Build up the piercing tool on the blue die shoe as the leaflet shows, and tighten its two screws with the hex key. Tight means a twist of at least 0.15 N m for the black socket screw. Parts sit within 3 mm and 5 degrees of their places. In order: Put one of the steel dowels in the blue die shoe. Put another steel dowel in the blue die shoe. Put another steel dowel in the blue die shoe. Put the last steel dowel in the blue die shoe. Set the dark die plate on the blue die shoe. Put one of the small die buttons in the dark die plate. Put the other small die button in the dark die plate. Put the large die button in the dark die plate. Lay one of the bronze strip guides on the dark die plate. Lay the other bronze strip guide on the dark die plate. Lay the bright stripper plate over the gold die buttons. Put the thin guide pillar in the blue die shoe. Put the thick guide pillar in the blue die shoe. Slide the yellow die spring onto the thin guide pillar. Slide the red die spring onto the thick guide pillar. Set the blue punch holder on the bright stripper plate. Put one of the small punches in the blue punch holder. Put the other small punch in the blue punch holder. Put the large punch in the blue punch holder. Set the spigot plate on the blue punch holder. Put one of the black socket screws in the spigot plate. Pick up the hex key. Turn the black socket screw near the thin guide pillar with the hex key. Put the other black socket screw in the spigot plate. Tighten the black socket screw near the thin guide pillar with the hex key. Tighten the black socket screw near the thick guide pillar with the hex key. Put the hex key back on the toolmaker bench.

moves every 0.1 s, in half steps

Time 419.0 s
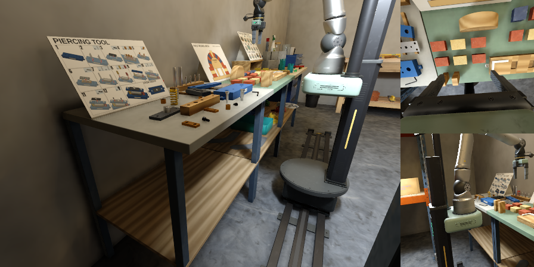C522 R596491606500600500553500585110e663401554

hold
B500503503
B500512509
B500525518
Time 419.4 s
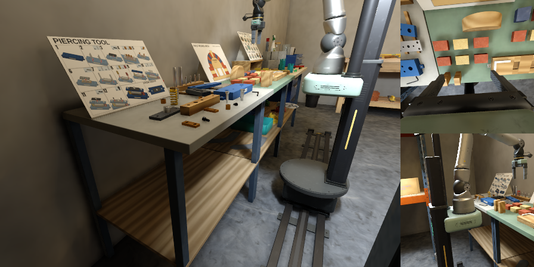C522 R593491602500600500551500586110e661401552

B500537528
B501546535
B503553541
B505559545
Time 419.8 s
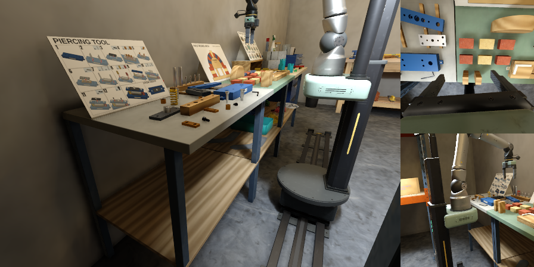C522 R575491572500600500541500591110e650401532

B508562547
B510562548
B511560547
B512554543
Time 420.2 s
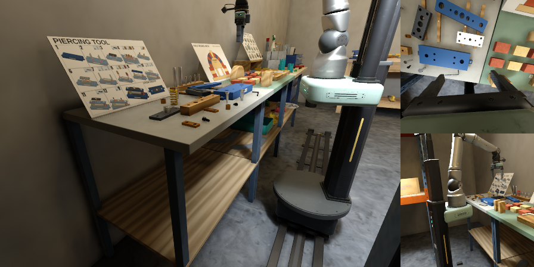C522 R556491537500600500529500596110e634401504

B513547537
B512538530
B509528523
B506516514
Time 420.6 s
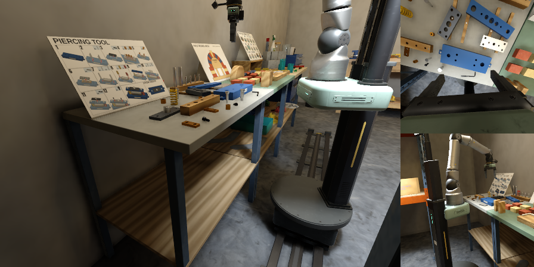C522 R542491509500600500519500598110e624401485

hold
hold
hold
hold
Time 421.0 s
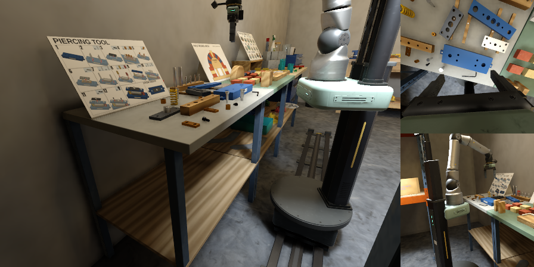C522 R542491509500600500518500598110e623401483

hold
hold
R485510516500500500460
R470520534500500500460
R451534553500502500460
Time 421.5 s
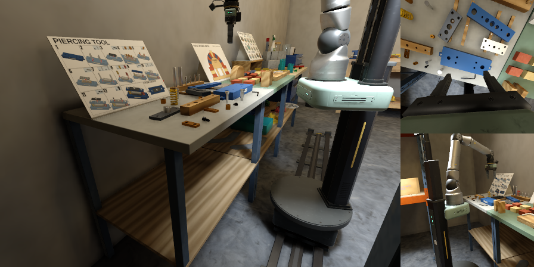C522 R540492511500600500518500598077e618402483

R436542567500502500462
R429548575
R429548575
R431548576500502502500
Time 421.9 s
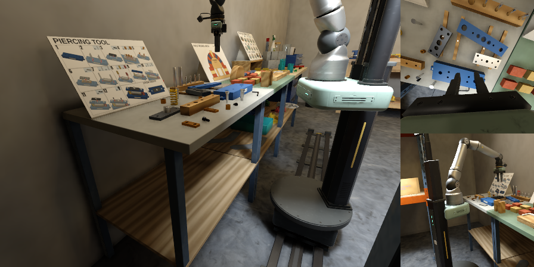C522 R524503528501600500519500598032e597411487

R429548575
R429548575502502502500
R429548575
R429548575
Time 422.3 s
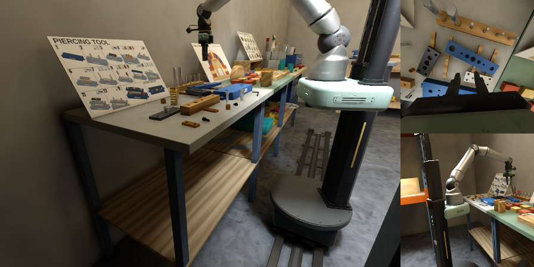C522 R510512542501600500521500598032e579426497

R429548575500502502500
R429546575
R431544572
R446536556
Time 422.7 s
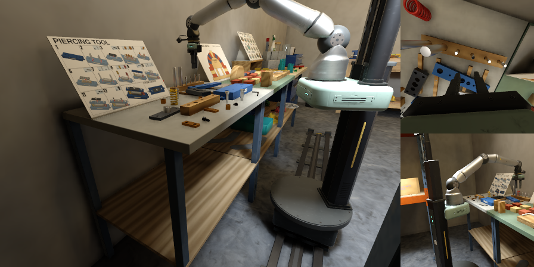C522 R493524561500600500521500598032e566448512

R464524537
R481510517
hold
hold
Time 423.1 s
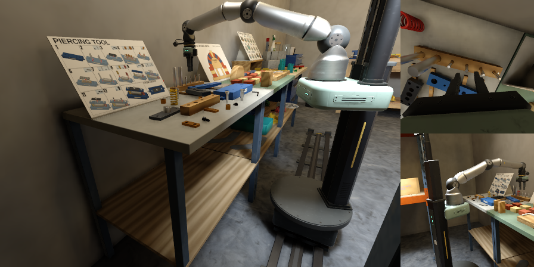C522 R488528566500600500521500598032e563458517

hold
hold
hold
hold
R500514500
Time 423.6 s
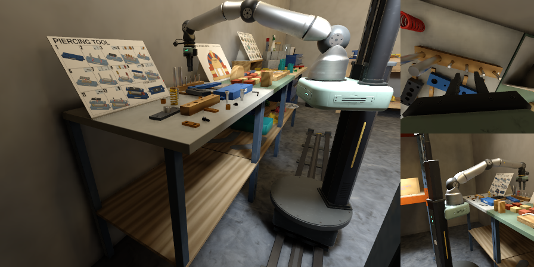C522 R488528566500600500521500598032e564458517

R500530500
R500542500
R500542500
R500534500
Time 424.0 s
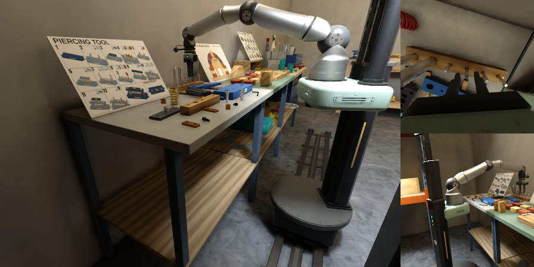C522 R488535566500600500521500598032e563460517

R498522500
R500510500
hold
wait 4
R500500502
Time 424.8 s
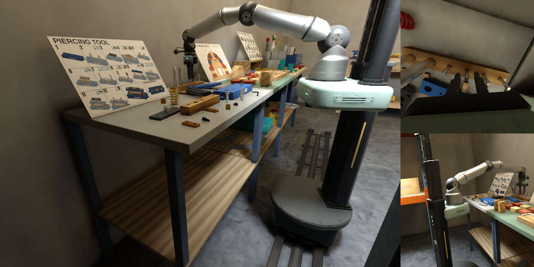C522 R488538566500600500521500598032e562461517

hold
hold
hold
R500500500500502500468
hold
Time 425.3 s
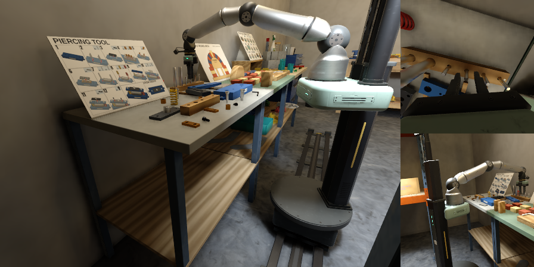C522 R488538566500600500522500598030e562462518

hold
hold
hold
hold
R500478500500500500504
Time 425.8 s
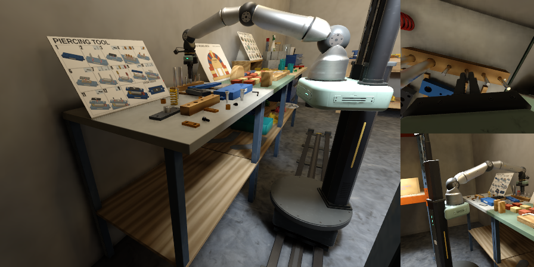C522 R488538566500600500522500598008e562462518

R502458498
R510448489
R518450477
R537466447e520420440
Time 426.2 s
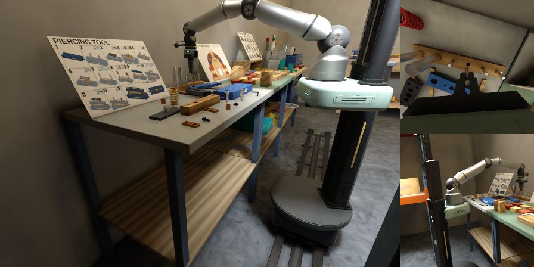C522 R490528564499600500522500598009e565453515

R556484418e529402420
R565492403
R568494406500500498500
R568496408
